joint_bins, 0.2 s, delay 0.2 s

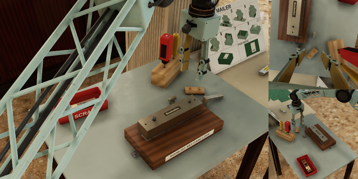R joints -29 63 52 0 66 28, 935 501 123, -2 -1 -100, -2 100 -1, 73. Torso joints 152. Base. Camera 241 -161 778, 42 66 -63, 84 -54 0

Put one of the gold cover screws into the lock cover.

128 131 128 128 125 128 106 128 128 128 128
